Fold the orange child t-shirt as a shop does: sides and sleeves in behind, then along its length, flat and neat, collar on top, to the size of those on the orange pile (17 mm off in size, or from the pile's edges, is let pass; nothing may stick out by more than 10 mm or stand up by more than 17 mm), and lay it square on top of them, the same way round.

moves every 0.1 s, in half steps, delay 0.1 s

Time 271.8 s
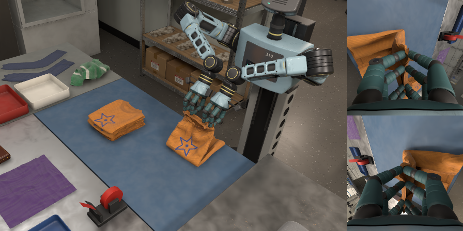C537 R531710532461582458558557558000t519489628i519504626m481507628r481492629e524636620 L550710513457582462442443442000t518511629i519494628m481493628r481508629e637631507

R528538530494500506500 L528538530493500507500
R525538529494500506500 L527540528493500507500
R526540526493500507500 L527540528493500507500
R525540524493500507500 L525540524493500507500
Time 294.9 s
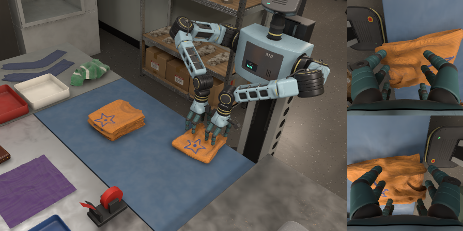C537 R544737544499600491569508572091t519446631i519554631m481554631r481446631e520652614 L563737525491600499431493428079t518547631i519452632m481454631r481547631e632649501

R541506545480494524500 L547506556474492519500t500505500m500494500r500506500e488448529
R536508539480492524500 L542508547474494519500
R530510533479492523500t500501500i500499500m500499500r500501500 L535510540476494518500t500501500i500499500m500499500r500501500
R523518526478492521500t500505501i500493501m500493501r500508501 L528518532476492518500t500499500
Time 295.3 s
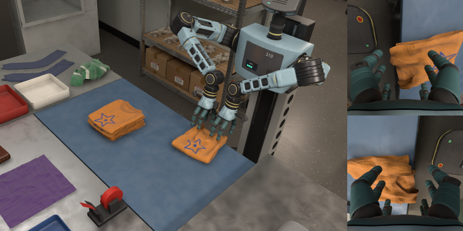C537 R550738550485597479564526572092t519446631i519554631m481554631r481446631e520646616 L570738533481597483436474428091t518554631i519447632m481447631r481553631e631640505

R520524520477494519500t500502500i500498500m500498500r500502500 L522524527477492519500t501500500i500499500r500501500
R515530516478494518500t500507501i500490501m500490501r500510501 L517530523477494519500t500494501i500508501m500509501r500492501
R513530513480494517500t500499500i500501500m500501500r500499500e503520479 L513530518480494517500t500498500i500502500m500501500r500498500
R510526508484496512500t500499499m500502499e503520482 L510526512485496514500t500494501i500509501m500510501r500490501
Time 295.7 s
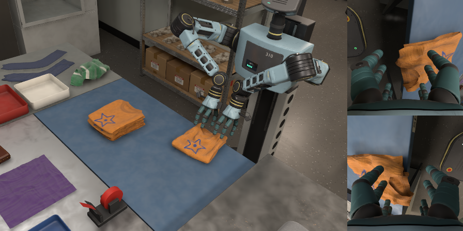C537 R552742553475591466558542570082t519451632i519548632m481548632r481452632e520647615 L573742537472591469442458430086t519551632i519449632m481450632r481551632e624639510

R506520506488496510500i500504499m500504499r500496499e502516485 L507520507490496511500t500502499i500498499m500498499r500502499
R504512502 L505512504493498507500t500502499m500497499
L502506503m500495499
hold
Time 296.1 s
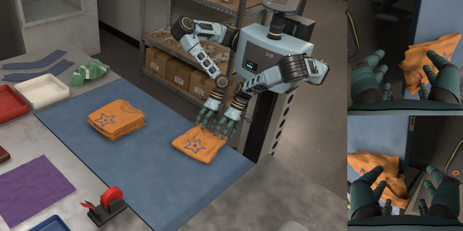C537 R553745554471587459554550568087t519448631i519551631m481551631r481449631e521650612 L574745538467587463446450432085t519551631i519450632m481451631r481550631e619642513

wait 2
R503500501 L503500501
R501502502 L503504501t500499500
R501506502498500501500 L503506501
R501510502t500501500i500499500m500499500r500501500 L504510502498500501500i500501500r500499500
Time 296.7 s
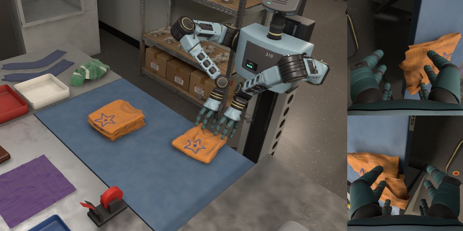C537 R553745554471587459553550568087t519448631i519552631m481552631r481449631e521650612 L574745538467586462446450432087t519552631i519448631m481449631r481551631e619642514

R501512502 L505512504
R499512503498500501500 L505514504497500502500t500499500m500501500
R498514501497500502500i500499500 L505514504
R498514501t500501500m500499500 L505514504i500501500r500499500e493520497
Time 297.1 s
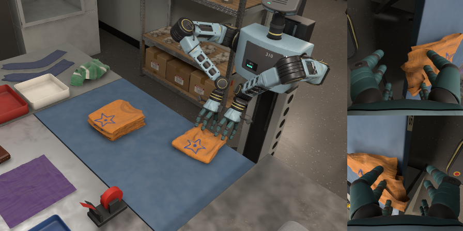C537 R553747554471586458553551568086t519449631i519551631m481551631r481449631e521652611 L575747538466586462447449433086t519551631i519449631m481449631r481551631e617644514

R501514502 L505512504498500501500e497524492
R501512502498500501500 L505512504e500528488
R501510502 L504508502499500503500e503528486
R501506502499500503500 L504508502e505526485
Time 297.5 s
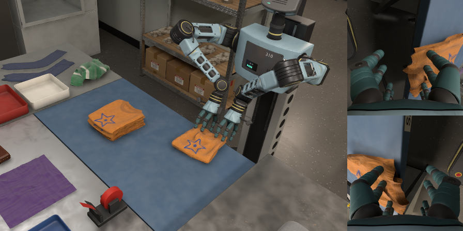C537 R552750554470585457553552567085t519450631i519551631m481550631r481449631e520654611 L575750539466585460447448433085t519550631i519450631m481450631r481550631e616647513

R501504502t500501501 L503504501498500501500e504518488
hold
Rr500501500
hold
